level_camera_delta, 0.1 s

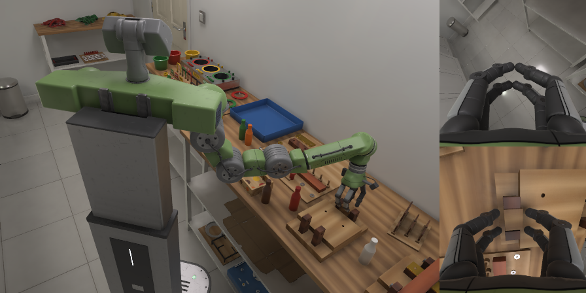R 533 874 838, 1 98 -21, -84 -11 -53, 42, tips 19 -29 146, 18 29 146, -18 29 147, -18 -29 147. L -537 777 1357, -20 70 68, 93 35 -9, 0, tips 18 11 143, 18 -5 144, -18 -7 143, -18 7 143. Base. Camera 961, 2 59 80, 100 -4 0

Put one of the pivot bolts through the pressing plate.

R492481533501522496480t500511500i500488500m500488500r500512500 L500500500500500500500t500461469i500547447m500546450r500454450 B500500500
